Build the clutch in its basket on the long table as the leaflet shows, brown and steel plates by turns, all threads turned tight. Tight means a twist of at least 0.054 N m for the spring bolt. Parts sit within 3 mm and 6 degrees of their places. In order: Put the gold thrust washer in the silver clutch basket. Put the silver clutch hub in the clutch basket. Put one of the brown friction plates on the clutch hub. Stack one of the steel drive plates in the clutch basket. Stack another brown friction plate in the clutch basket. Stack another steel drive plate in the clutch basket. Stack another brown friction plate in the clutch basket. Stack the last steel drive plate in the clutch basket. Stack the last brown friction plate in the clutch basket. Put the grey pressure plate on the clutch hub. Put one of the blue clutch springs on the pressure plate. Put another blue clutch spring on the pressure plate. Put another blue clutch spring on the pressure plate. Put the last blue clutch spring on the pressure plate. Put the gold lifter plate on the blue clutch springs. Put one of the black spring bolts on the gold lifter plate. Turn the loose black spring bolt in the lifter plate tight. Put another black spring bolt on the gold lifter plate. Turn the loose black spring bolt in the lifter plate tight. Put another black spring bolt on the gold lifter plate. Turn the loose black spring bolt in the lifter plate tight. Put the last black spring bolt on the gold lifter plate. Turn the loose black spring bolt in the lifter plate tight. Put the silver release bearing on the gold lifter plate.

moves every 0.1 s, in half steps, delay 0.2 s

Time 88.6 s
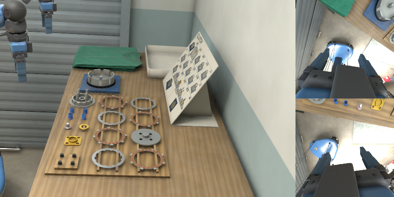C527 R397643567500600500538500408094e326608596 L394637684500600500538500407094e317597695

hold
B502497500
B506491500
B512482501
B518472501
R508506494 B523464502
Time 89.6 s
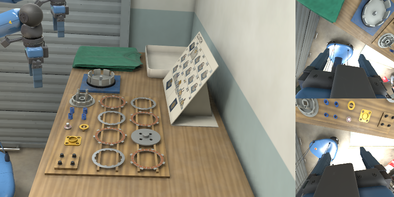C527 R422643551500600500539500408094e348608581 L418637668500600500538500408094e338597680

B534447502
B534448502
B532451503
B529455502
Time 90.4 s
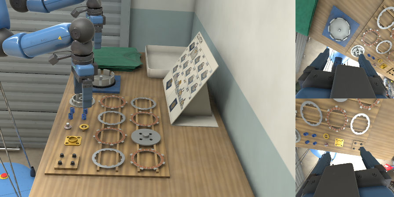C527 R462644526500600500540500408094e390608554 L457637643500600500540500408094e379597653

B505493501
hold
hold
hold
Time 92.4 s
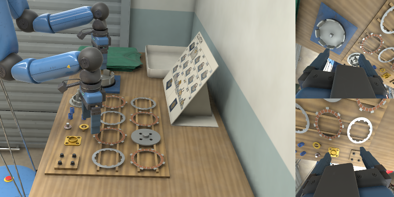C527 R466667524500600500540500408094e394630551 L460661641500600500540500408094e383620650

hold
hold
hold
L500500500
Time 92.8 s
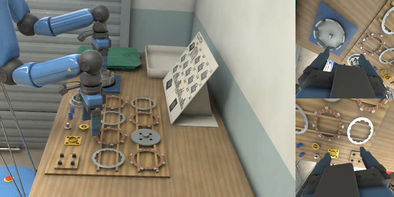C527 R466667524500600500540500408094e395632551 L460661641500600500540500408094e383621650

R498502506500502500460 L501500514500496500500
R493506518500506500460 L504500540500490500500
R490508530500508500460 L504500570500484500500
R488510533500510500460 L501500594500478500500
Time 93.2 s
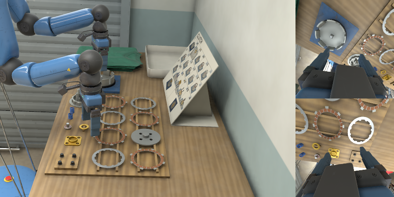C527 R465668526500600500538500407090e393632552 L461661645500600500543500410094e383621652

R486512539500512500472 L496500606500476500500
R486512545500514500500 L492500608500476500500
R483514549500516500500 L488500608500474500500
R483516549500516500500 L482500605502474500500
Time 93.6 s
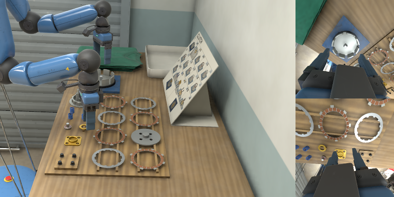C527 R462670535500600500529500404048e388633554 L460661668500600500558500419094e383621660

R483516549502514500500 L479498603502476500500
R483516549502516500500 L473498603500476500500
R484518547500516500500 L467500602500474500500
R486520543500514500500 L463500600502474500500
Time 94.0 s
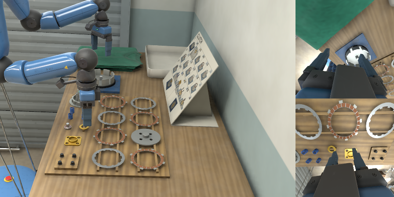C527 R458674547500600500516500401048e382633556 L455661694500600499575500434094e381621669

R486522539502512500500 L459500598502476500500
R488522535502512500500 L453500596500476500500
R489520527500510500500 L447500593500474500500
R493518516500506498500 L443498591502474500500
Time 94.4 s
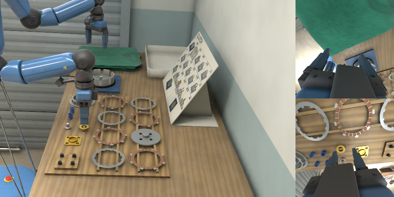C527 R456679556499600500506500400048e377633556 L445661716500600499586499449094e378621677

R498516508 L446498581502478500500
R500514502 L455500564500482500500
R500512500 L470500540500488500500
R500506498 L487500517
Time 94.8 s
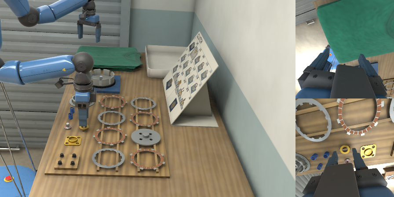C527 R455683557500600500504500400048e376633556 L434661732501600499593499464094e374621683

hold
L500500498502500502500
hold
L500498500
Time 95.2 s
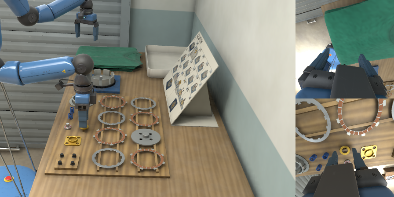C527 R455683557500600500504500400048e375633556 L433661733500600500594500465094e373621684

hold
hold
R498498502 L498498502
hold
hold
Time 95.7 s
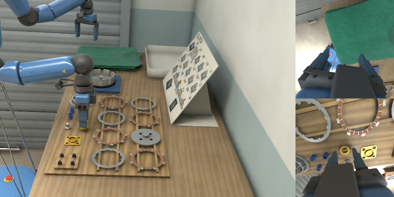C527 R455683557500600500504500400048e375633556 L433661734500600500594500465094e373621684

R500500500
hold
R500502500
R502514498
R502524498
R502522498
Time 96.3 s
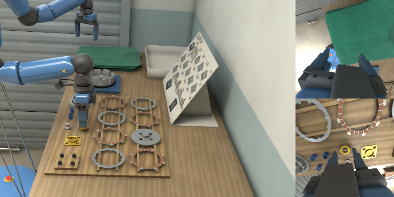C527 R455684557500600500505500400048e375633556 L433661734500600500594500465094e373621684

R502514500
R500506500
hold
hold
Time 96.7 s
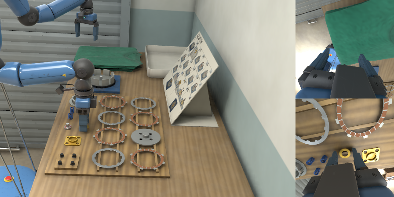C527 R455688557500600500504500400048e375633556 L433661734500600500594500465094e373621684

hold
R500498500500500502460
R500498500500500502460
R500500500500500500460
hold
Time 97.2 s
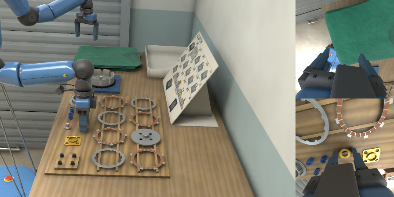C527 R455688557500600500504500400048e376633556 L433661734500600500594500465094e373621684

R498500500500500500460
hold
hold
hold
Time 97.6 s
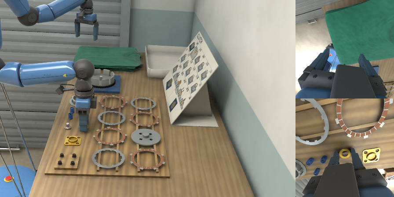C527 R455688557500600500504500400040e376633556 L433661734500600500594500465094e373621684

hold
hold
R500498500500500500510
R500498500500500500505
hold
R500500500
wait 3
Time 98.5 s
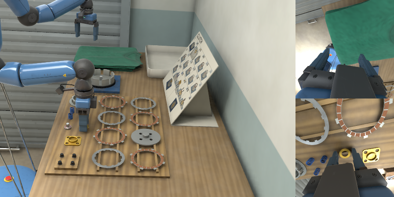C527 R455688557500600500504500400045e376633556 L433661734500600500594500465094e373621684

hold
R500498500
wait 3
R500500500500500500460
R500500500500500500460
R500500500500500500460
R500500500500500500460
hold
hold
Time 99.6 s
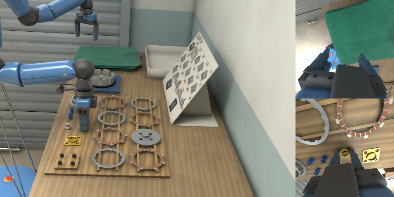C527 R455688557500600500504500400035e376633556 L433661734500600500594500465094e373621684

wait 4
R500486500
R500472506
R502464536
R502460570
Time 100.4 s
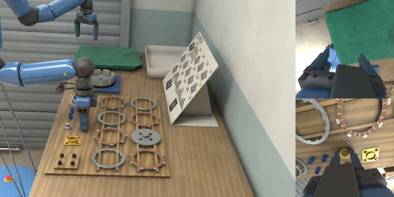C527 R455684559500600500504500400035e376633556 L433661734500600500594500465094e373621684

R505466594
R507474604
R504478606
R504480608
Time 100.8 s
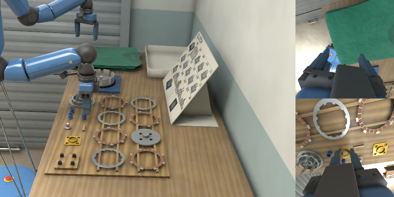C527 R457677580500600499504499400035e381633556 L433661734500600500594500465094e373621684

R506482608
R506484608
R504490608
R504492610
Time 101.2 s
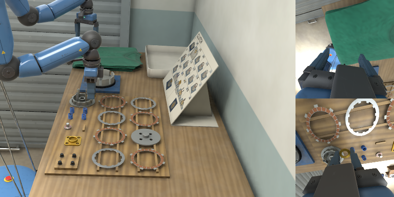C527 R458673604500600499504499400035e390633562 L433661734500600500594500465094e373621684

R506494610
R506494610
R506494610
R506494608
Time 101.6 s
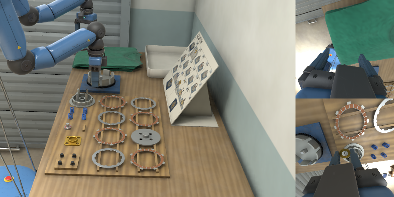C527 R459672625500600499504499400035e400629574 L433661734500600500594500465094e373621684

R506494610
R504496608
R505506596
R504514578
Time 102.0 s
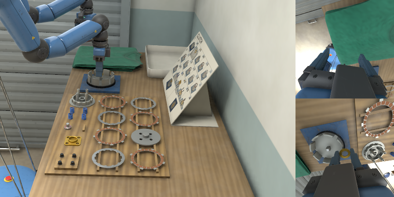C527 R460671652499600499504499400035e409622589 L433661734500600500594500465094e373621684

R502518544
R501520514
R502514500
hold
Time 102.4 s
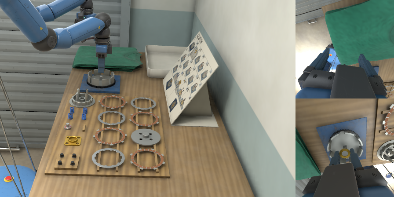C527 R461675661499600500504500400035e412617597 L433661734500600500594500465094e373621684

hold
hold
R498512498
R496524496
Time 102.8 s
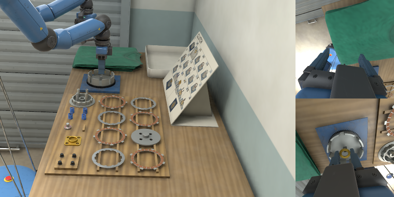C527 R461676660500600500504500400035e412617597 L433661734500600500594500465094e373621684

R496530496500500498500
R498528498
R500524500
R500520498
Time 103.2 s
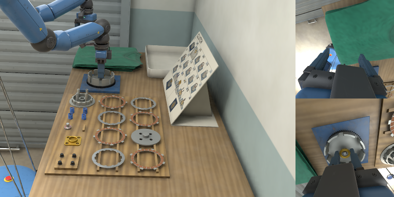C527 R460682660501600500504500400035e411618597 L433661734500600500594500465094e373621684

R500514498
R498508500
hold
hold
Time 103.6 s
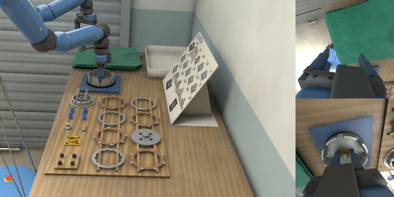C527 R460685660500600500504500400035e412618597 L433661734500600500594500465094e373621684

hold
R500502498500500500510
R500502498500500500509
hold
hold
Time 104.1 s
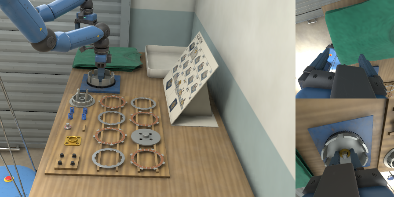C527 R460685660501600500504500400035e412618597 L433661734500600500594500465094e373621684

hold
hold
hold
hold
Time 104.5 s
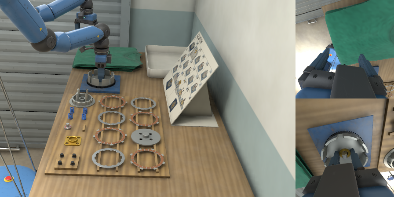C527 R460686660500600500504500400044e412618597 L433661734500600500594500465094e373621684

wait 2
R500466500500500500532
R498436496500498500500
R491440472500486500500
R483462445498474500500
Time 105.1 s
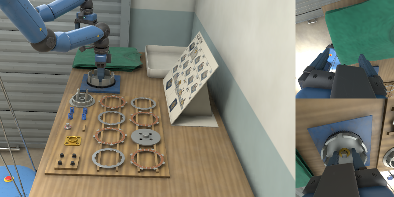C527 R460680660501600500505500400045e411618596 L433661734500600500594500465094e373621684

R478476429498466502500
R476482423500464502500
R474488421500466500500
R474490421500466500500
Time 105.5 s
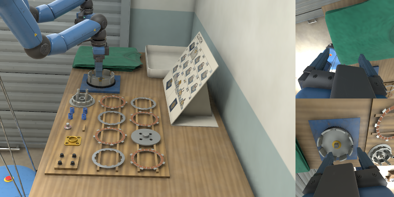C527 R456672645500600500528500404076e405625585 L433661734500600500594500465094e373621684

R476490421498464500500
R476490423498464500500
R476490423498466500500
R476494423498466502500
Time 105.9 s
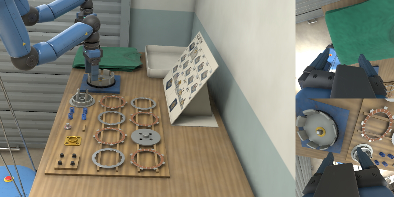C527 R451670630501600500550500413076e396631572 L433661734500600500594500465094e373621684

R478502429500468502500
R481512439500472500500
R488520463498484500500
R497522488498494500500
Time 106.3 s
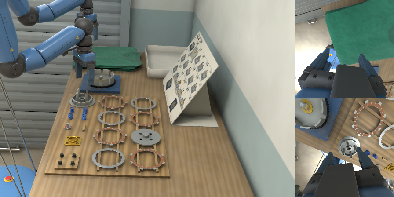C527 R446669614500600501570500429076e387633562 L433661734500600500594500465094e373621684

R500514500
R500506500
hold
hold
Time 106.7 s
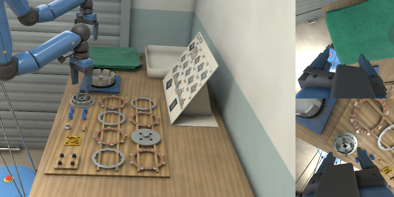C527 R445673611500600500574500432076e386633561 L433661734500600500594500465094e373621684

R502512500
R502526500
R502532498
R502530498
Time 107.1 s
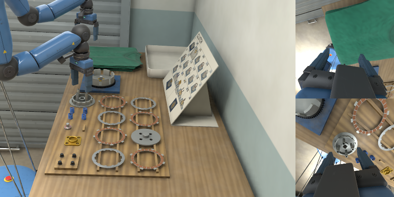C527 R445675611500600500574500432076e385633560 L433661734500600500594500465094e373621684

R500520500
R498508500
R498502500
R500500500
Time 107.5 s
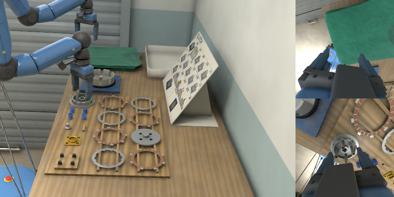C527 R446681610500600500574500432076e385633560 L433661734500600500594500465094e373621684

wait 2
R500500500500500500460
R500500500500500500460
R500500500500500500460
R500498500500500500460
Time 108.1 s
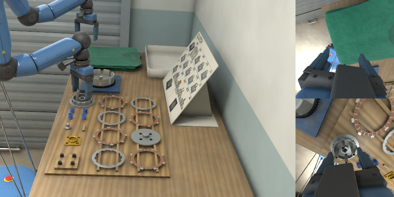C527 R445681610500600500574500432071e385633560 L433661734500600500594500465094e373621684

R500498500500500500490
R500498500500500500490
R500498500500500500490
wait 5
R500486500
R500470504
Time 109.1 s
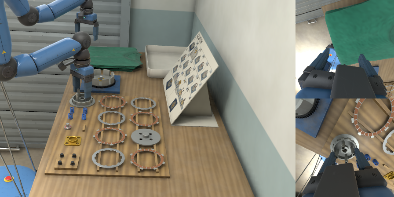C527 R446681610500600500574500432062e385633560 L433661734500600500594500465094e373621684

R508454530
R517444561
R524444579
R527450590
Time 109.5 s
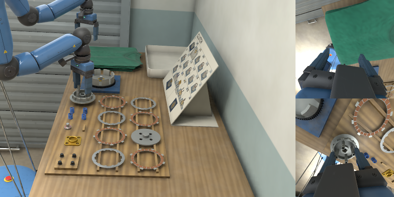C527 R447673615500600500574500432062e390632565 L433661733500600500594500465094e373621684

R529464596
R529476600
R529482602
R529486600
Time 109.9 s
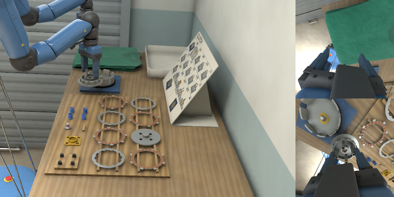C527 R454664638500600499574499432062e403627581 L433661734500600500594500465094e373621684

R525498589
R522508573
R514514543
R503516512
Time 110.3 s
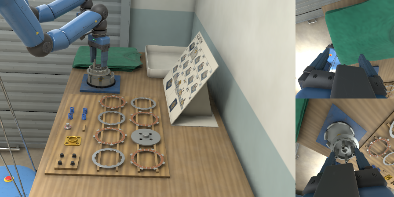C527 R459663656500600499574499432062e412618596 L433661734500600500594500465094e373621684

R498512498
hold
hold
hold
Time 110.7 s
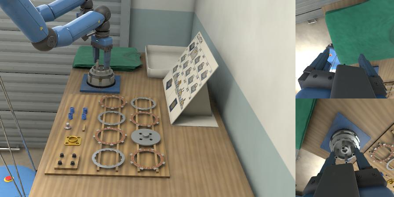C527 R460666660500600500574500432062e412617597 L433661734500600500594500465094e373621684

R500508500
R500516500
R500520498
R500522498
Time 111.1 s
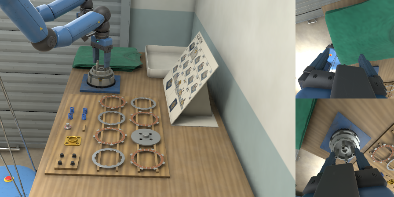C527 R460668660500600499574500432062e412618597 L433661734500600500594500465094e373621684

R500522498
R500520500
R500516500
R500512500
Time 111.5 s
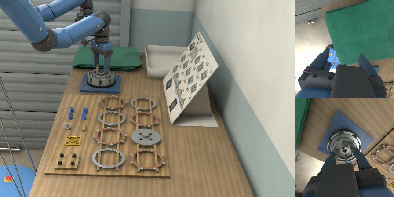C527 R460674660500600500574500432062e412618597 L433661734500600500594500465094e373621684

R500506500
R500502500
R500500500
hold
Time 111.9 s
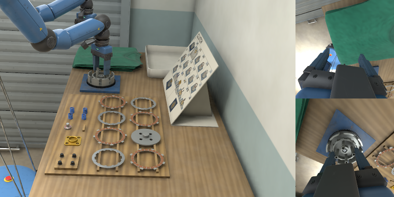C527 R460676660500600500574500432062e412618597 L433661734500600500594500465094e373621684

hold
R500500500502500500510
R500500500502500500508
R500500500500500500500
hold
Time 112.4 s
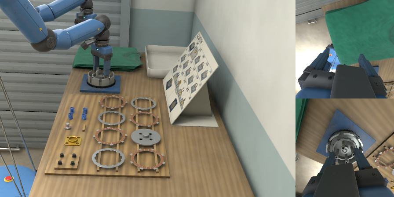C527 R460676660500600500574500432065e412618596 L433661734500600500594500465094e373621684

hold
hold
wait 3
R500480500
R502464494500502500500
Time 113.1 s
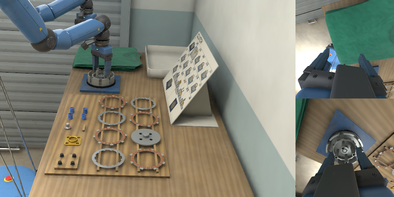C527 R460676660500600500574500432070e412618597 L433661734500600500594500465094e373621684

R510464468500514500500
R519474441500528500500
R526486425500534500500
R528496419500534500500
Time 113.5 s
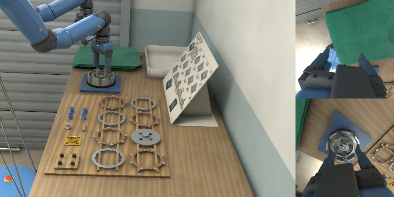C527 R463669653500600500566500425070e411620592 L433661734500600500594500465094e373621684

R528506419500534500500
R528512419498534500500
R528518421498534500500
R528522423500536500500
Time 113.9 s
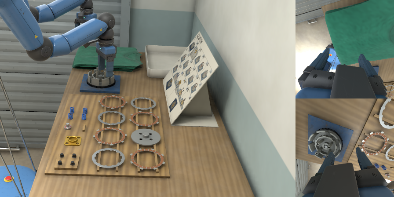C527 R469670635500600500544500410070e410624583 L433661734500600500594500465094e373621684

R526524423500536500500
R526528423498534500500
R524532431498532500500
R519536445500528500500
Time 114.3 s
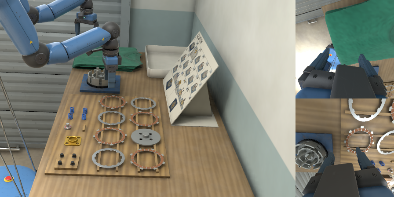C527 R474674620500600500521500402070e409627575 L433661734500600500594500465094e373621684

R512532469500516500500
R503526490
R500514500
hold
